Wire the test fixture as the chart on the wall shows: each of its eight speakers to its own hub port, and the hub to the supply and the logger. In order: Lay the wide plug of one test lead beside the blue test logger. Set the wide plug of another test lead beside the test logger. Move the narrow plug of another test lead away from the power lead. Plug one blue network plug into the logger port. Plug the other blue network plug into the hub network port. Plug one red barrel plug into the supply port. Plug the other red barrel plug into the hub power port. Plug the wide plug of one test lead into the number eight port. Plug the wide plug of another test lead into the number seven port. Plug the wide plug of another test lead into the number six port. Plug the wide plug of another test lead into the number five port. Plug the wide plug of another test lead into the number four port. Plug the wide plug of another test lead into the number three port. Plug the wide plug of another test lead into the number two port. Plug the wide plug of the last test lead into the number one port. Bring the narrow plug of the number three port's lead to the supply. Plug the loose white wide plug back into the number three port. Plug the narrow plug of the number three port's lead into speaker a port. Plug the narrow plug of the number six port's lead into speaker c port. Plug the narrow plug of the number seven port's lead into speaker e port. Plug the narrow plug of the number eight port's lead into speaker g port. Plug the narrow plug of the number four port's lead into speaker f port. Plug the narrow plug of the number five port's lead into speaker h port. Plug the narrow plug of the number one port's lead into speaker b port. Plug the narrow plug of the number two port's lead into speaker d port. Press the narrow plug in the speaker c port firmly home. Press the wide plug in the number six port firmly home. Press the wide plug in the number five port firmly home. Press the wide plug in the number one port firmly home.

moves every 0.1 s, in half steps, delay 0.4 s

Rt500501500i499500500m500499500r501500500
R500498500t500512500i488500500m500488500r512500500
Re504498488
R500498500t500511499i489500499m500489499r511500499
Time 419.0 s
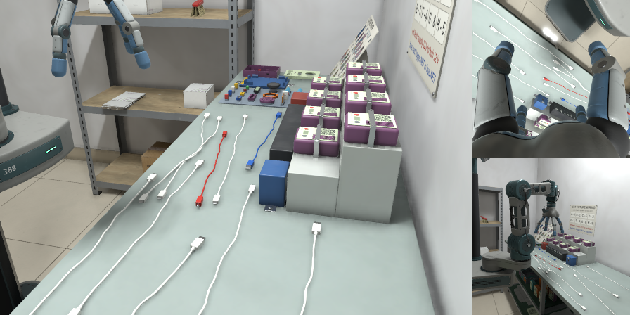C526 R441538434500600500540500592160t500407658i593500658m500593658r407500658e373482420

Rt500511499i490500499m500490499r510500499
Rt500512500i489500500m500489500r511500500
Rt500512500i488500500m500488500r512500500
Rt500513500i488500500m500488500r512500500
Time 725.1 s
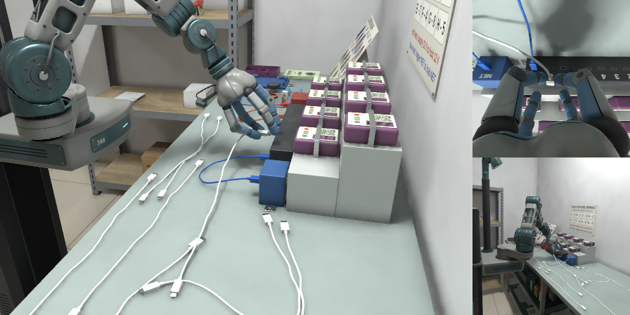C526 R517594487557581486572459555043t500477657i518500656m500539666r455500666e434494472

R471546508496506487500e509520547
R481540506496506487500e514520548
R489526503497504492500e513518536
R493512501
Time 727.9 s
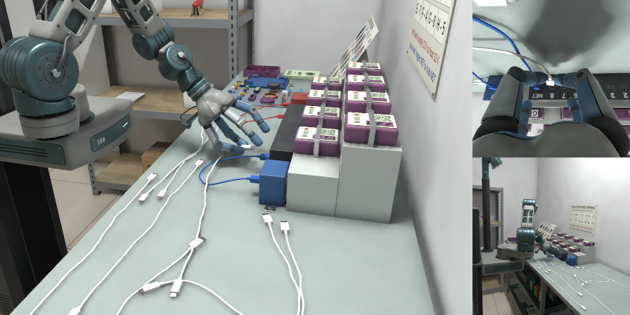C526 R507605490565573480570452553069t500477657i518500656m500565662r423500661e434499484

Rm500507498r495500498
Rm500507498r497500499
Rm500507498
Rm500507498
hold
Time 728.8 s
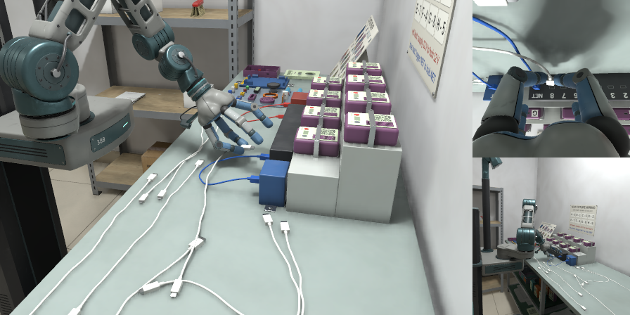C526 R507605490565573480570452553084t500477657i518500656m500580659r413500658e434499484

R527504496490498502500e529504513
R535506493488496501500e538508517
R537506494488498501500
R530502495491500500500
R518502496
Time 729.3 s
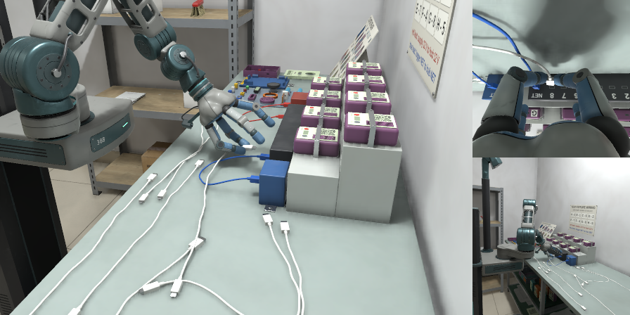C526 R509606489565573478570454554086t500477657i518500656m500582658r413500658e437499485

R511502497497500501500
R505500498
Rm500497500
hold
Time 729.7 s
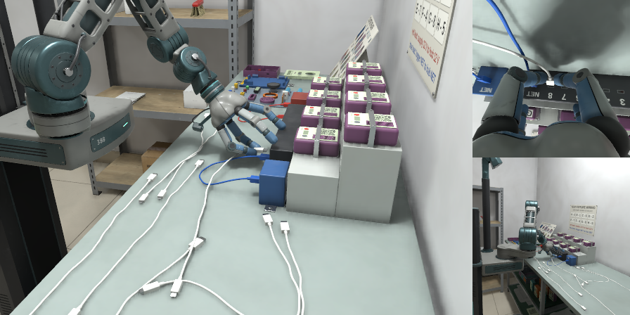C526 R515606488565572474570458558087t500477657i518500656m500583658r413500658e442501488

Ri492500496m500497500
Rm500497501
R501502498
R504502497
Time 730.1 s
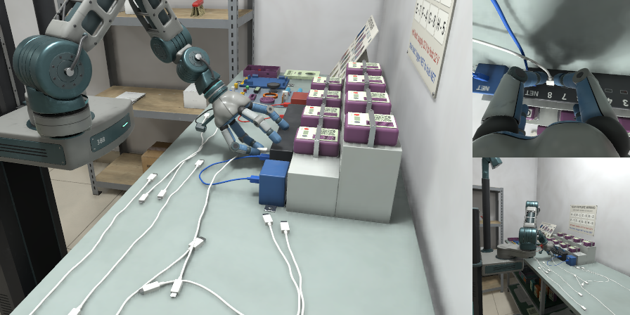C526 R517606488565572474570459559087t500477657i518500656m500583657r413500658e443501488

R506502496
R508502497
R510502498
R510502498
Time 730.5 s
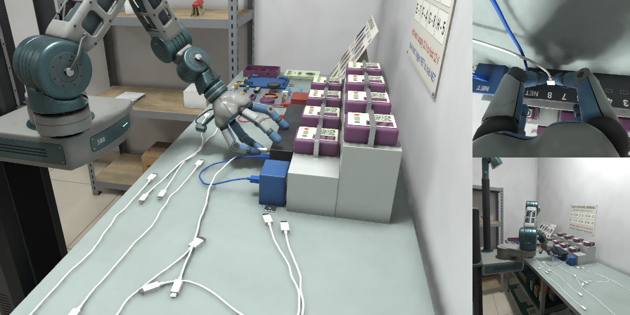C526 R517607488565571474569459559087t500478656i520500657m500583657r413500658e443501488

hold
Rm500500501
hold
Ri492500497m500499501
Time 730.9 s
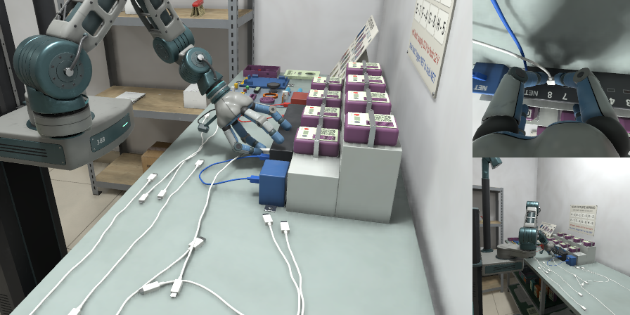C526 R519607487565571474570459559086t500478656i520500657m500583657r413500658e444502487

Rm500497501
R502502501i492500496m500496500
R496502503i491500496
R487502504
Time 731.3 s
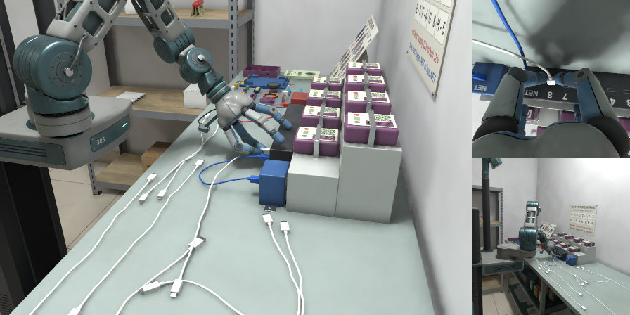C526 R519607487565572474570459559088t500478656i520500657m500585658r413500658e444502487

R475502505
R468500506
R467500508
R471502508
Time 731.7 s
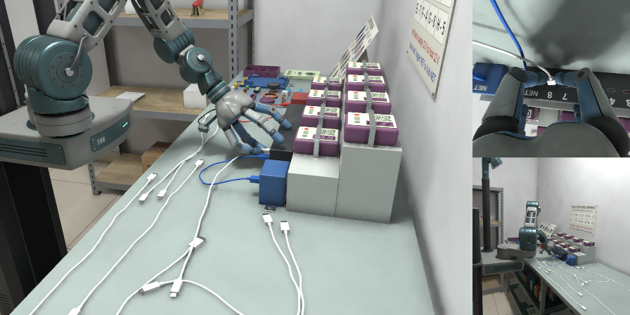C526 R518607487565571474570458559086t500479656i521500657m500584657r413500658e444502487

R481502506
R489500503m500500501
hold
hold
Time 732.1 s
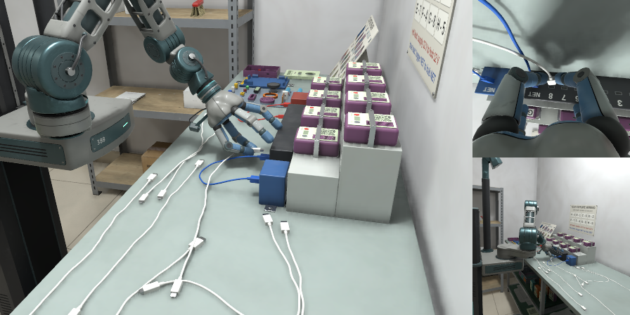C526 R511607489565572474570459559085t500479656i521500657m500583657r413500658e440501489

Rm500501500
hold
R504500497
R509500496505502498500
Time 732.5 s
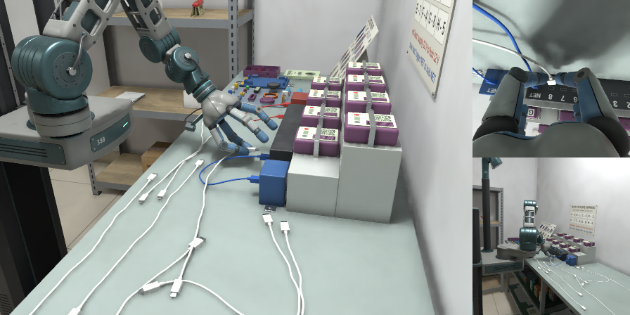C526 R510607490565572473570459559085t500479656i521500657m500583658r413500658e439500489

R514498494508504497500
R521498490512506495500
R525498490513506496500
R525498490511506497500
R517498493508504497500
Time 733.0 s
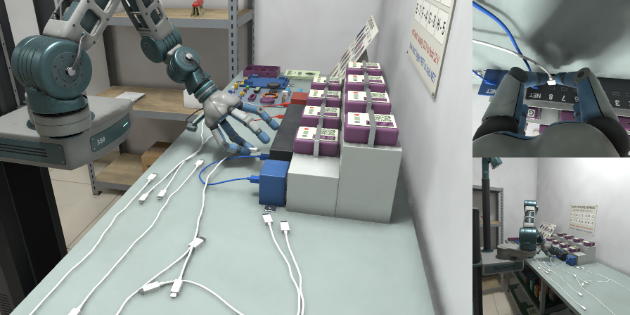C526 R511607489565572474570457557085t500479656i521500657m500583658r413500658e439500489

R511500497
hold
hold
R500500500
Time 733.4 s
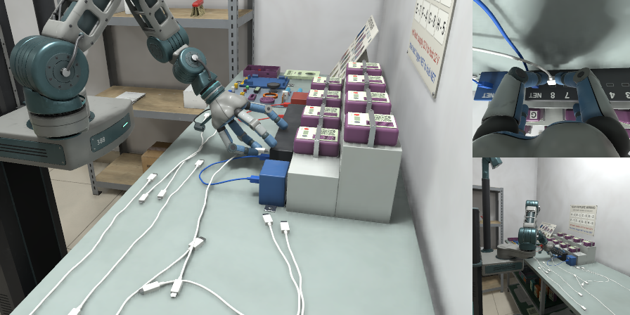C526 R516606487566572477571451550085t500479656i521500657m500583658r413500658e441500486

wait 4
R503500499
R505500498
R507500499
R507500499
R505498498
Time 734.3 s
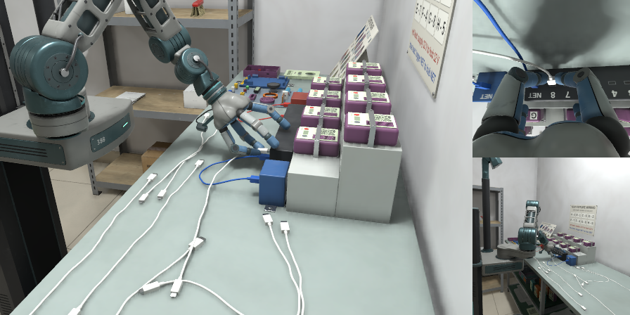C526 R517606487566572478571450550085t500479656i521500657m500583658r413500658e442500485

R505498498
hold
hold
hold
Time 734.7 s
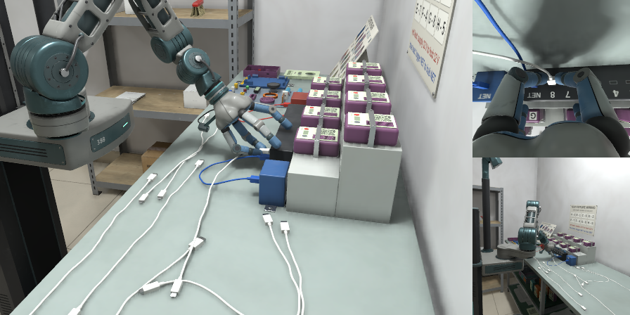C526 R518606487566572478571450550085t500479656i521500657m500583658r413500658e443501485

R504500497
R505500498
R508498497
R511496497
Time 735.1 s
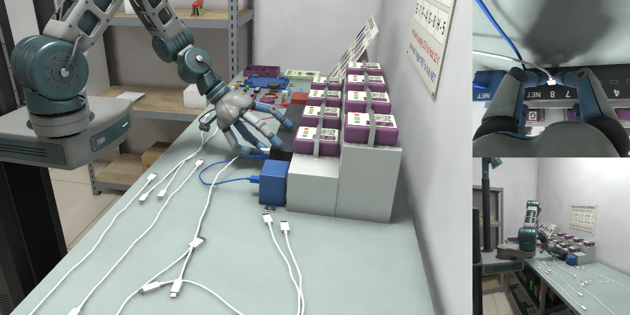C526 R518606486566572478571450550085t500479656i521500657m500583658r413500658e443500485

R513496496
R514498494
R512500495
R508500497
